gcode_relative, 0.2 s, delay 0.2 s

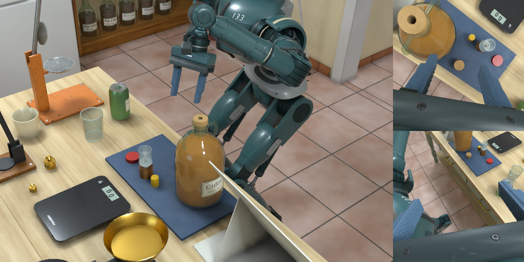R 255 -86 462, 28 77 -57, 96 -24 14, 110. L 504 431 286, 31 21 -93, 54 -84 -1, 60. Base. Camera 1032 1488 1054, -38 -71 -60, -89 46 1

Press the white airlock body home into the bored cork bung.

T2 G91 G1 X23.4 Y-16.4 Z-33.9
